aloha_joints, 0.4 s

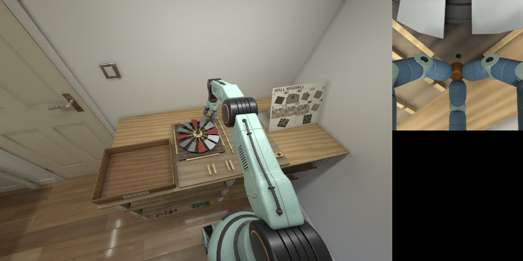R joints 4 66 40 0 69 -20, 686 -51 902, -2 0 -100, 96 27 -2, 12, tips 0 -15 133, 12 7 133, -11 7 133. Torso joints 313. Base. Head -12 50. Camera 46 194 1561, 63 -13 -77, -21 -98 0
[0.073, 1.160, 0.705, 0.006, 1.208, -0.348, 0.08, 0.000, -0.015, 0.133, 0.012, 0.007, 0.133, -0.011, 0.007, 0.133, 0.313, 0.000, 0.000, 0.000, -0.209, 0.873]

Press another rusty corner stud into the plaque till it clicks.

[0.072, 1.185, 0.712, 0.002, 1.162, -0.339, 0.00, 0.000, -0.011, 0.130, 0.008, 0.004, 0.130, -0.007, 0.003, 0.129, 0.313, 0.000, 0.000, 0.000, -0.209, 0.873]
